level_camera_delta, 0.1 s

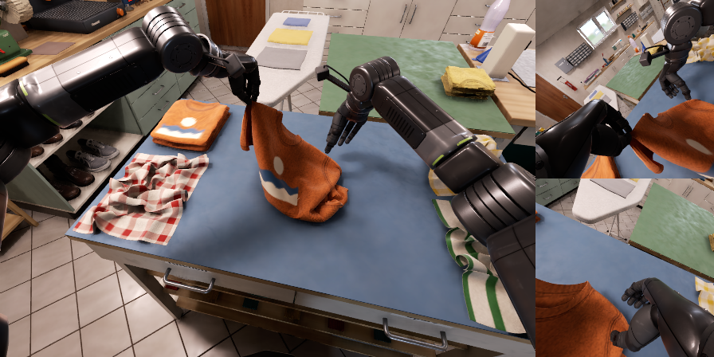R 168 448 538, -30 93 -21, 31 30 90, 56, tips 15 11 124, 21 82 125, 4 82 126, -13 83 122, -28 85 110. L -45 309 528, 14 97 20, -58 24 -78, 0, tips 15 -45 123, 21 -57 126, 4 -52 124, -12 -49 122, -28 -51 110. Base. Head 9 46. Camera 1396, 0 74 67, 100 0 0

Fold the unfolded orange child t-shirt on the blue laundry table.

R496512502496507501499t500500500i500500500m500500500r500500500 L500500500500500500501t501491497i499509497m500500500r500500500l500500500 E499500
